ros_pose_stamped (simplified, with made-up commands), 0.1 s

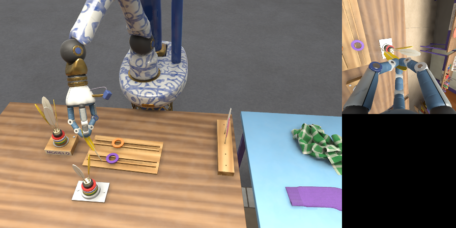R 599 -102 253, 53 13 -84, 73 -58 37, 0, tips 0 -7 146, 6 3 146, -7 5 147. Base. Camera 1155 207 885, -72 -5 -69, -7 100 1
pose: {position: {x: 0.5994, y: -0.1015, z: 0.2533}, orientation: {x: 0.844, y: 0.454, z: 0.277, w: 0.072}}
gripper: {position: 0.0000}
thumb: {thumb_x: 0.0000, thumb_y: -0.0071, thumb_z: 0.1458}
index: {index_x: 0.0061, index_y: 0.0026, index_z: 0.1460}
middle: {middle_x: -0.0073, middle_y: 0.0046, middle_z: 0.1465}
base: {forward: 0.0000, left: 0.0000, turn_left: 0.000}

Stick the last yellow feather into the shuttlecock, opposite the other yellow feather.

pose: {position: {x: 0.6378, y: -0.1342, z: 0.2561}, orientation: {x: 0.844, y: 0.452, z: 0.281, w: 0.071}}
thumb: {thumb_x: 0.0000, thumb_y: 0.0025, thumb_z: 0.1408}
index: {index_x: -0.0067, index_y: -0.0040, index_z: 0.1380}
middle: {middle_x: 0.0061, middle_y: -0.0034, middle_z: 0.1376}
base: {forward: -0.0001, left: 0.0001, turn_left: 0.000}
